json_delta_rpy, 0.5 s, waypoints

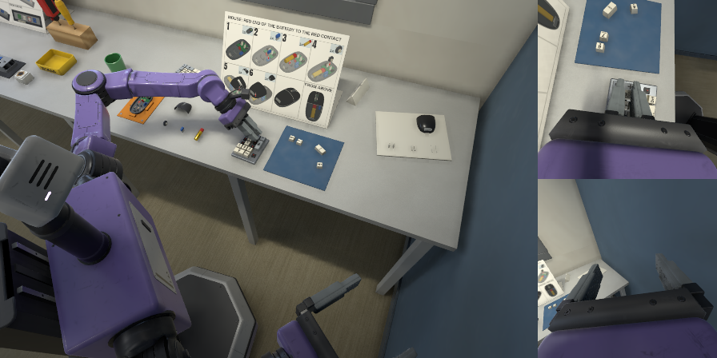R 411 -366 442, 100 3 -7, 3 -100 6, 94. L 516 278 64, 38 -54 -75, -82 -58 0, 15. Camera 281 -379 915, 19 49 -85, 88 -47 -6

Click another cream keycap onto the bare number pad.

{"right": {"position": {"x": 0.1, "y": -0.1, "z": -0.1}, "rotation": {"roll": 0.0, "pitch": 0.0, "yaw": -0.1}}, "left": {"position": {"x": -0.4, "y": 1.0, "z": -9.0}, "rotation": {"roll": 0.0, "pitch": 0.2, "yaw": -0.2}, "grip": 0.10}}
